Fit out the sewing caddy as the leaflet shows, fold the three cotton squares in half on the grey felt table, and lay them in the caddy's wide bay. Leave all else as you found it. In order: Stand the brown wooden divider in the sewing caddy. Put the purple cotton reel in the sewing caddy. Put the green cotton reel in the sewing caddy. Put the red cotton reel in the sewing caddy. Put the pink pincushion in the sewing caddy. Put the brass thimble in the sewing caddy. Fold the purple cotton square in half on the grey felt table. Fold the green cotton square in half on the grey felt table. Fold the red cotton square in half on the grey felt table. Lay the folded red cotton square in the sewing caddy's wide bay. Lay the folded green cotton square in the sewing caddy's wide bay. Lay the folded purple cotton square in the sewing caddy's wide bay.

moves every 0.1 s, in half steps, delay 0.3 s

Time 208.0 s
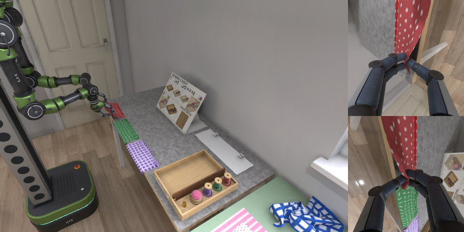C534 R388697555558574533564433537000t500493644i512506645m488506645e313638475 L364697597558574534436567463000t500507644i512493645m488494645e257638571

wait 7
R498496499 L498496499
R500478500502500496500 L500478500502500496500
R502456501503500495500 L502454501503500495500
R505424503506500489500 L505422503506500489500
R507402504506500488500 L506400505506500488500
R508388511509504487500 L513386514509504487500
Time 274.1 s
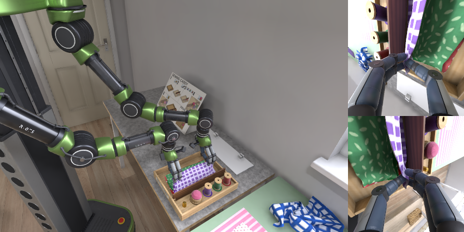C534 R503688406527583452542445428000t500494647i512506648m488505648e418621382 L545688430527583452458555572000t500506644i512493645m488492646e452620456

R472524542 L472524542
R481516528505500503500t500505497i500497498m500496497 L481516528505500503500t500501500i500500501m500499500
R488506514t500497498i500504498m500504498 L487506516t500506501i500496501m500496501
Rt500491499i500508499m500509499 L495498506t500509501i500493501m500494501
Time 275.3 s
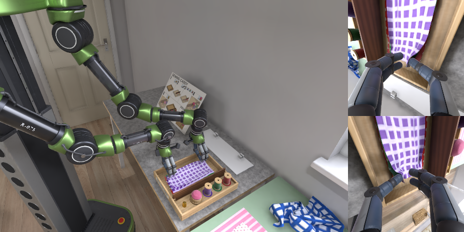C534 R496693418524587457543451425013t500484645i512514646m488515646e416621385 L538693442525587457456549575012t500515645i512486647m488485647e446624460

R464412513480500487500 L502412535480500487500
R458394512474500484500t500497500m500503500 L507396539476500485500t500503500
R454390510473500483500 L507390539474500484500
R460400508475500487500 L507400535476500485500
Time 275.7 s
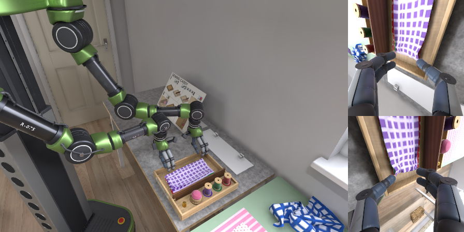C534 R493685421528583452541444428046t500468645i512531646m488531646e413622387 L537684446528583451459556572046t500533645i512469647m488469647e442627463

R468420506480502490500 L505420530480500490500
R478450502488502494500 L502448517488502494500
hold
R494490499496500498500
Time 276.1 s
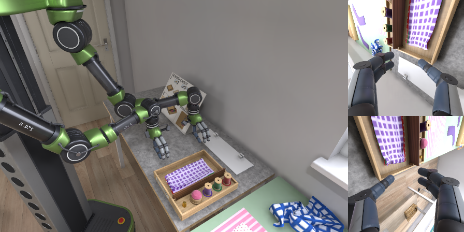C534 R486668423535573441537432437050t500466645i512533646m488533646e407624389 L538668452535573441464568563050t500535646i512467647m488467647e440628468

R496496498 L498496499498500499500
hold
hold
hold
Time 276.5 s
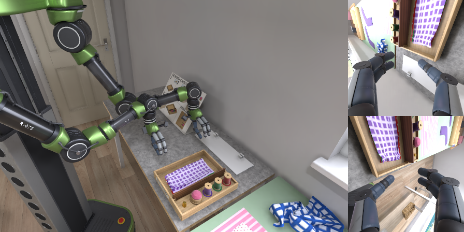C534 R485664423536570438535428440050t500466645i512533646m488533646e406624390 L539663454535570438465572561050t500535646i512467647m488467647e440628469

hold
hold
hold
hold
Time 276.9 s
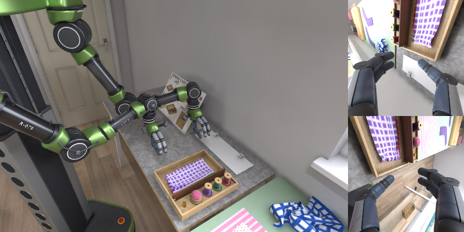C534 R485664423536570438535428440050t500466645i512533646m488533646e406624391 L539663454536569437465572560050t500535646i512467647m488467647e440628469

hold
hold
hold
hold
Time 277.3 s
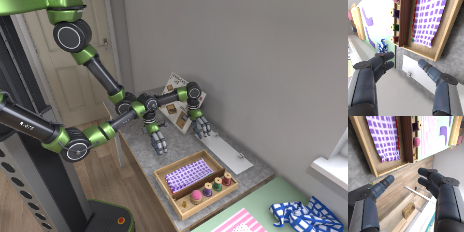C534 R485664423536570438535428440050t500466645i512533646m488533646e406624391 L539663454536569437465572560050t500535646i512467647m488467647e440628469

hold
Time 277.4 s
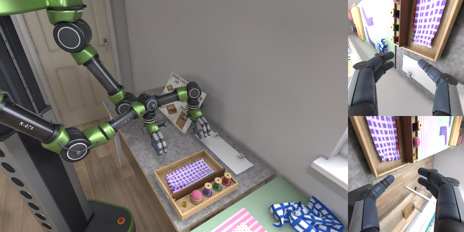C534 R485664423536570438535428440050t500466645i512533646m488533646e406624391 L539663454536569437465572560050t500535646i512467647m488467647e440628469

hold
hold
hold
hold
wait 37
done
